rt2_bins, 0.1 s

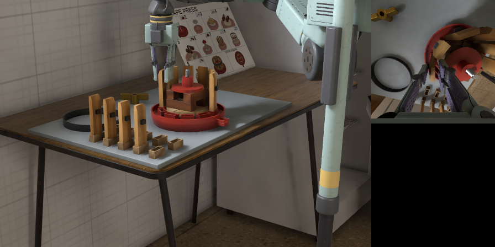R 681 166 148, 0 0 -100, -87 -49 0, 24. Camera -679 1269 554, 72 -63 -30, -66 -75 -1

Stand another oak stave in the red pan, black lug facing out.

0 128 128 128 128 128 128 204
